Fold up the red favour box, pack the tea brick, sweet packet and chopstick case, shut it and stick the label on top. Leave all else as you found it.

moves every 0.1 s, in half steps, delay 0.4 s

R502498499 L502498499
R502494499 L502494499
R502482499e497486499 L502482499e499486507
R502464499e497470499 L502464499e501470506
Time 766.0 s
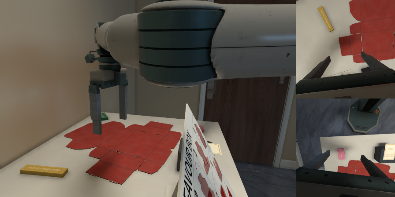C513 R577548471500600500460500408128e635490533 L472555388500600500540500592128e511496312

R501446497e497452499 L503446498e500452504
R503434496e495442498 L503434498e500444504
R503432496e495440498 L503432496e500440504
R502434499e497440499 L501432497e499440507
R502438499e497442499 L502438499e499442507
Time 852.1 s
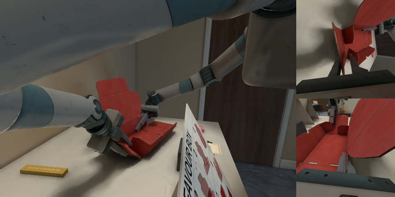C513 R485595470460547421412506547003e585526503 L483585404532573561539431561044e451504286

L517504499515542561500e508518501
L515506496515542561503e510520497
L512508495513540562500e513524494
L510506497515540564505e515526493
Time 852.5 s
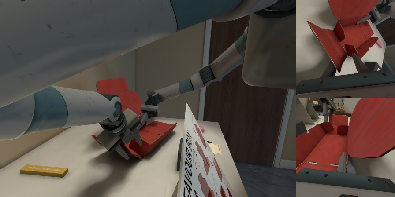C513 R485595470461547421412506547003e585526503 L489584403520576561570445545062e452506285

L513504500515540564500
L513500502516542562504
L514500507515542561500
L513498510515542561500
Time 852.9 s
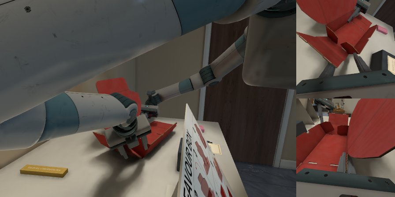C513 R485595470461547421412506547003e585526503 L491586402509577564593470523070e454509284

L513498512513540562500
L512498514513540562500
L510500518513540562500e509522508
L508498525513540559500e505518512
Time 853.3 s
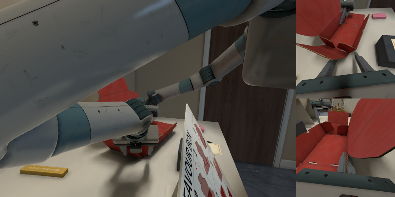C513 R485595470461547421412506547003e585526503 L492586402498572569600503500074e457514283

L500494534513532549500e497510524
L491486545510524536500e489502530
L473486546
L464488541502508512500
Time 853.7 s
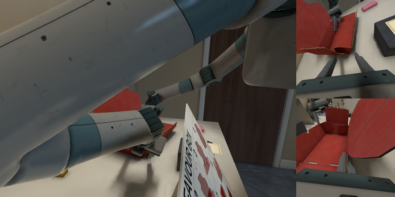C513 R485595470460547421412506547003e585526503 L494586404490565575591536480074e459518284

L469488529498508520500
L484486519495512531500
L502480514487518540500
L512478514478522542500
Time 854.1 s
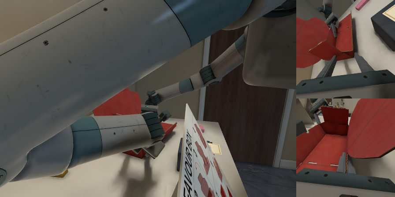C513 R485595470460547421412506548003e585526503 L492584410488559580579554472074e458519288

L515478518468526540500
L517482520459530535500e447442623
L519484523452536533500e444424644
L518490521448542531500e447404657
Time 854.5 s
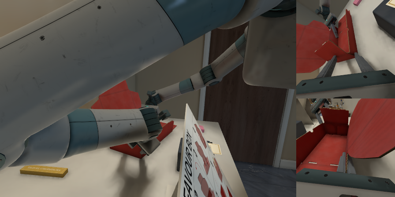C513 R485595471460547421413506548003e585526503 L489582413485560579568564465075e455517292

L520496520444548529500e455390664
L520504517444550524500
L513516512452536514500
L508528506464518504497
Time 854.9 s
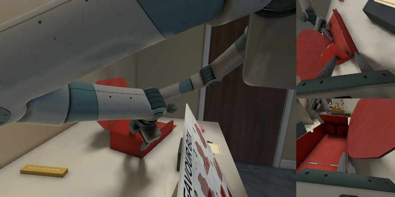C513 R485595470460547421412506548003e585526503 L492579415484572567548565441074e448510308

L503538500472502498500
L500546497474494494495
L499552498465494490500
L499554498454496486494
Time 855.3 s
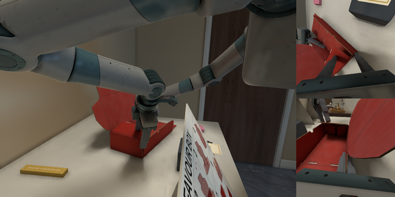C513 R485595470461547421412506547003e585526503 L494580417488587548524549416074e442493332

L502546496445498484500
L505538496442498484494
L509524492453498485500
L511514491468498490490
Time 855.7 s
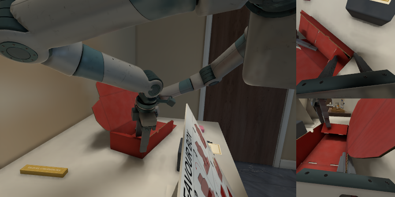C513 R485595470460547421412506547003e585526503 L494586417490594533526534410064e443490341

L510506487
L508500488495500497490
L506498482
L504496483499498498490
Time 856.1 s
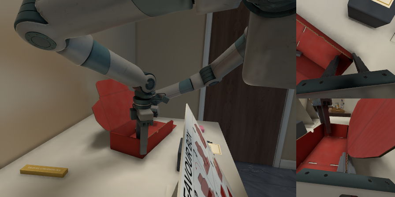C513 R485595470460547421412506547003e585526503 L495591416498600504528505404050e446484357

L504496483497498500490
L502496487497498500490
L502498487497498500490
L501498492497498500490
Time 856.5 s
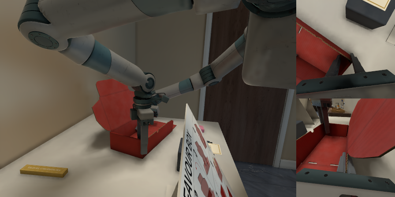C513 R485595470461547421412506547003e585526503 L496591415500600502528502404040e446483359

L500498494497498500490
L502500496496498498490
L500500497497498500490
L500500500497498500500
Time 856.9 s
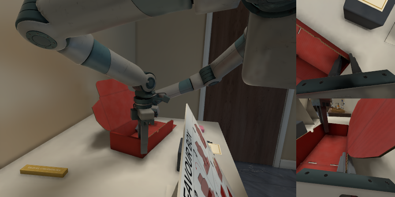C513 R485595470461547421412506547003e585526503 L496591413500600502528502404029e446483357

hold
hold
R506520498500502500527 L498498501500498500494
R506514498
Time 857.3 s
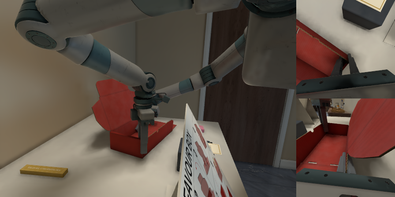C513 R485595470460547421412506547003e585526503 L497591413500600501528501404020e446483357

R509508495
R510496505
R521476532506500500500e522476523
R537452566505500503500e535460536
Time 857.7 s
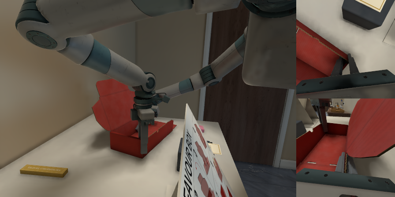C513 R485595471460546421412506548026e585526503 L497591412500600500528500404020e446483358

R549428592505500506500e543448545 L502498499
R559420604504498507500
R561420606504498507500
R561420600
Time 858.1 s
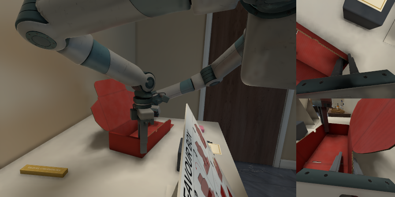C513 R487594472460546421412506548030e587526504 L496591413501600500528500404019e446483358

R569422560504498505500
R579428509504498505500
R572440455512494514500e603462526
R554454418518488524470
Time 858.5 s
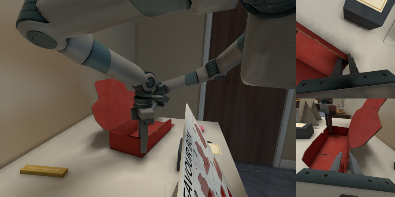C513 R496582489459547422412502548030e595518511 L497591413500600500528500404019e446483358

R520474402528482536500
R490488401536476546500
R470498405541474552500
R461500407544472555500
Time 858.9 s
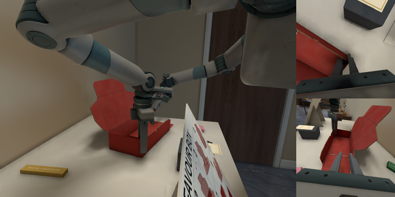C513 R506572491458548423411496546027e609511516 L496591413500600500529500404019e446483358

R461502407544472555500
R461500407544472555500e489522491
R459500409544474555500e484522490
R459500409545474556500e478522490
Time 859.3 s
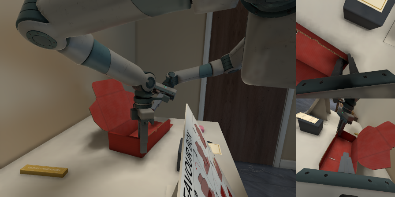C513 R506570476455552428411467532000e617510517 L496591413500600500529500404019e446483358

R459500409545474556500
R458500407544474555500
R457500400544474555500
R451500392541474552500
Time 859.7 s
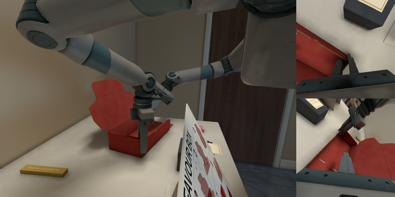C513 R499570462449555433422437507000e616513515 L496591413500600500529500404019e446483358

R445502382535478544500
R438506374524484532500
R436512371514492520500
R437514375508496509500
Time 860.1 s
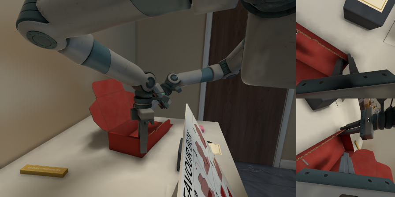C513 R493571448442554439445419480000e612517513 L496591413500600500529500404019e446483358

R454510408
R473504447
hold
hold
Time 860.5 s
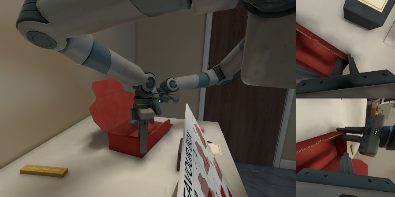C513 R483572429438551440462414465000e602525508 L496591413500600500529500404019e446483358

hold
hold
R495506497500496500500
R490514498500492500500e474484506
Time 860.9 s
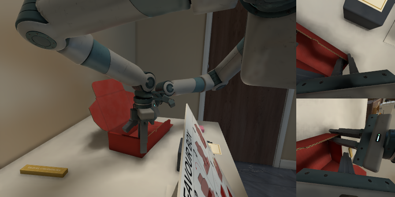C513 R478573420438552441463414464000e594531502 L496591413500600500529500404019e446483358

R490520498e473486505
R493524498
R499526498
R502530499
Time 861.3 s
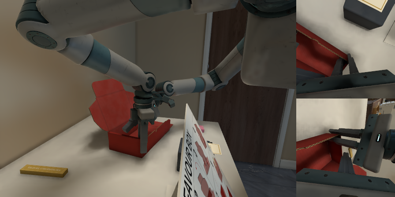C513 R478574420439552440463414464000e594531501 L496591413500600500529500404019e446483358

R502538499
R500542500
R500542500
hold
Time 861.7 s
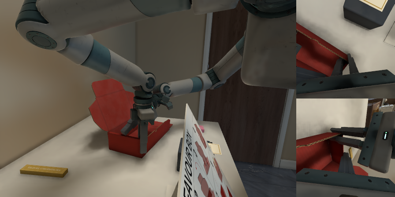C513 R477576420440551438465414463000e591530502 L496591413500600501529501404019e446483358

hold
hold
hold
hold
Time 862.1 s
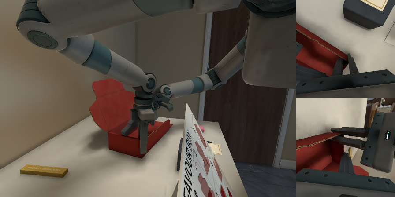C513 R477577420439548437467412465000e591530502 L496591413499600501529501404019e446483357

R499502498
R502468506
R518454537
R536448574 L503492497500500497513
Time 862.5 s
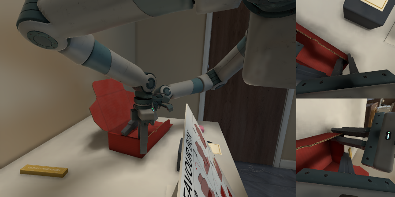C513 R477577420439548437467412465000e591530502 L496591413499600501529501404019e446483357

R558458606504496499500 L505478493500500500500
R569474622506492498500 L506454492
R570486629507486496500 L505418493500498500500
R569494631508484494500 L500392497500492497500e488420489
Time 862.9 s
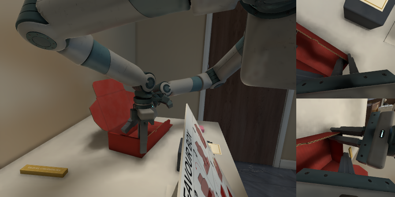C513 R477573423440551438464414464000e592529503 L496591413500600500529500404019e446483358

R569498628508482494500 L500402506499474493500e487436482
R569500628508480494500 L499432514498452488468e490464482
R572500628510480494500e544462521 L501468520499434483500e492500478
R570500629510480494500e534464518 L499488524497426481500
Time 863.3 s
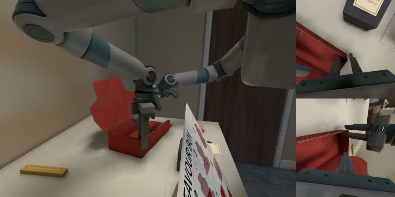C513 R488570442444554438465416459000e603519511 L497583412500600500529500404032e445479357

R570498629510480494500e527462516 L499496527499424480500
R567500629509480492500 L496500527500424482500
R560506633511480491500 L498502525500424482500
R541514633514482491500 L499502527500422482500
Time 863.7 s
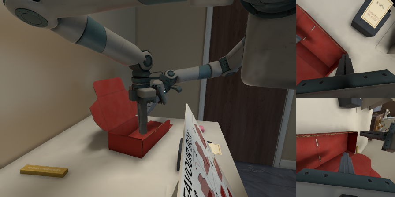C513 R498570462452559435466419452000e613513515 L497573415506600501552498415000e443472354

R504530625518486490500 L498502528497422481500
R464546612519490489500 L496502529499422480500
R424560590521494488500e362512486 L496502529500424482500
R402568564519496489500e346516476 L495502528500424482500
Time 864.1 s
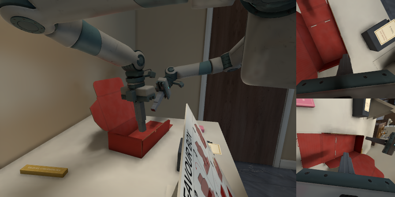C513 R508570483461564433469423444000e617508518 L496573419515599504581490443000e443475350

R398574516516498491500e359522467 L495502528500424482500
R410574474513500494500 L495500528499424483500
R438556461 L496500529500422482500e501524483
R466532469 L496500529497422481500
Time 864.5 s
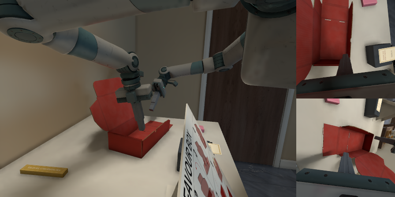C513 R503578501469571437469430436000e606508517 L496573424522597511596480481000e442481346

L495500531499422480500
L495500531499424480500
L493502532500424482500
L493506532500424482500
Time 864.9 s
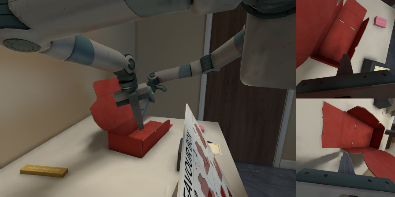C513 R490588500472576441467435432000e588511513 L495574429525595520593471521000e442485343

L494518534499422483500
L497536537499426483500e517558504
L504572541500444487500e525570521
L509602542501464492500e534580531
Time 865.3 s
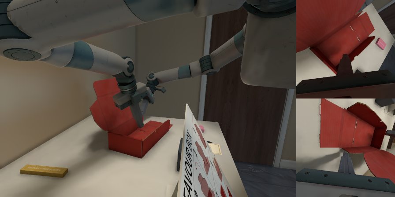C513 R489589499471576442466435431000e586512512 L494574434524592530573463557000e442489340

L514608535e536576533
L512594524e532562525
L508572512
R500496497 L503552503
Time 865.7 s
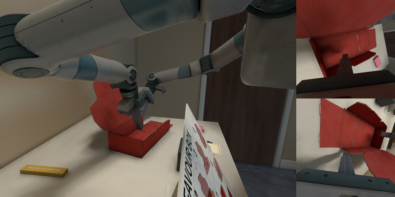C513 R489589499471576442466435431000e586512512 L493581441520591537544458579000e445498340

L502530499
L500516497
hold
hold
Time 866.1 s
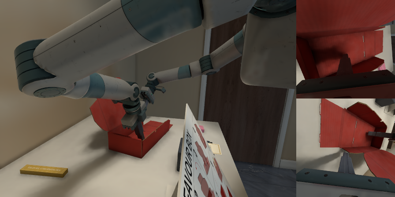C513 R489589499471576442466435431000e586512512 L495596445519591538540458581000e450508344

hold
hold
hold
R500498500
hold
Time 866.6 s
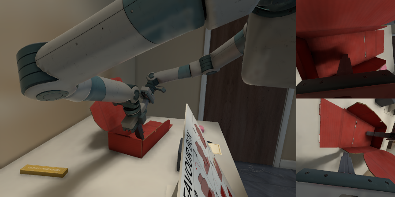C513 R489589499471576442467435431000e586512512 L495597445519590539540457581000e450510344

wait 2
R496498483 L500520497
R496500467 L500524497
R513500460501500502500 L500526497
R536500462503502503500
R551500462505508509500
R553500455508512512500
R546502446513516515500
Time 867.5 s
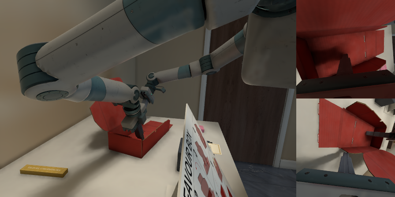C513 R489589497471576442466435431000e586512512 L495597445519590539540457581000e450510344

R534500438517516514500
R518500432523518515500
R504498431529518515500
R489498431531518515500e517494504
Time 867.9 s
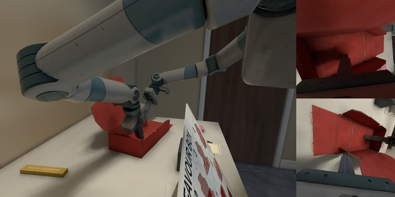C513 R495589491467577445467436431000e597513514 L495597445519590539540457581000e450510344

R474496433533518517500
R458496438535518517500
R445496447537516519500
R434494462533512514500
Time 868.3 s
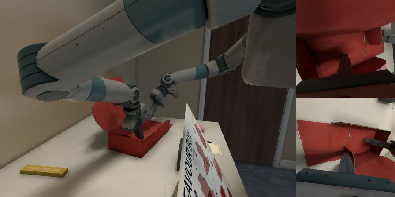C513 R499590482456580459464442427000e609512516 L495597445519590539540457581000e450510344

R429494478528510508500
R445494491
R466496497
hold
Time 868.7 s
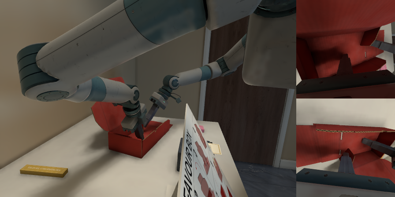C513 R494590472446582479462454420000e608515514 L495597445519590539540457581000e450510344

hold
R497500503
hold
hold
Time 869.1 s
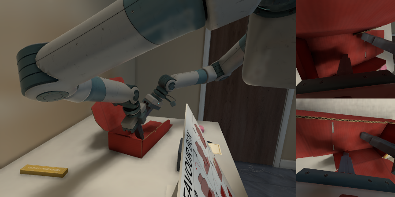C513 R485589469443582490459462417000e600520510 L495597445519590539540457581000e450510344

R503498503
R527488511490496498500
R554472520478492495500
R571446534467488492500
